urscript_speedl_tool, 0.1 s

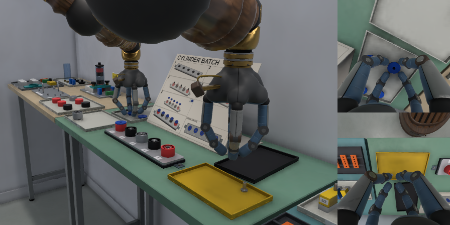R 143 257 660, 0 100 0, 16 0 99, 23, tips 0 -21 179, 21 0 178, 0 21 178, -21 0 179. L -154 349 1326, 0 100 0, -95 0 -31, 45, tips 0 32 179, 32 0 179, 0 -32 179, -32 1 179. Base. Camera 371, 0 26 97, 100 -1 0

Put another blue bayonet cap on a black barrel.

speedl(in_tool([0.000, 0.000, 0.000, 0.00, 0.00, 0.00]), a=5) # right
rq_move(226) # right
set_thumb([0.000, 0.000, 0.000]) # right
set_index([0.000, 0.000, 0.000]) # right
set_middle([0.000, 0.000, 0.000]) # right
set_ring([0.000, 0.000, 0.000]) # right
speedl(in_tool([0.000, 0.000, 0.000, 0.00, 0.00, 0.00]), a=5) # left
rq_move(198) # left
set_thumb([0.000, -0.020, 0.004]) # left
set_index([-0.022, -0.001, -0.001]) # left
set_middle([0.002, 0.024, -0.002]) # left
set_ring([0.017, -0.006, -0.002]) # left
set_base([0.000, 0.000, 0.00])
